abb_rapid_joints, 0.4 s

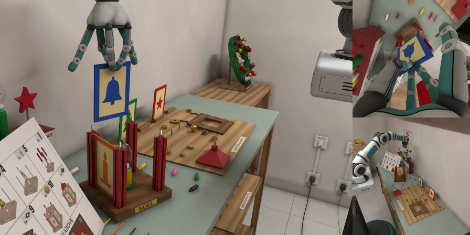R joints -31 52 54 6 78 -128, 633 375 352, -12 4 -99, -92 38 12, 1, tips 0 -5 145, 89 -29 145, 5 8 148, -6 9 148, -95 -31 143. Torso joints 830. Base. Camera 155 1086 526, 36 -87 -34, -91 -40 6
MoveAbsJ [-31.1,52.3,54.4,5.6,78.1,-128.0], vmax, fine, tool0;
g_MoveTo 0.7;
Set_thumb [0.0,-4.9,144.6];
Set_index [89.3,-28.9,145.2];
Set_middle [5.3,8.2,147.9];
Set_ring [-5.9,8.5,148.2];
Set_little [-94.5,-30.9,143.4];
Set_torso [830.0];
Set_base [0.0,0.0,0.0];

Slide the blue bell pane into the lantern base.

MoveAbsJ [-30.9,52.1,54.5,5.6,78.1,-128.1], vmax, fine, tool0;
g_MoveTo 18.5;
Set_thumb [-1.0,17.9,126.8];
Set_index [89.0,-28.7,145.4];
Set_middle [-12.7,-15.8,125.9];
Set_ring [9.1,-10.2,132.5];
Set_little [-98.7,-31.9,140.3];
Set_base [0.0,-0.2,0.0];
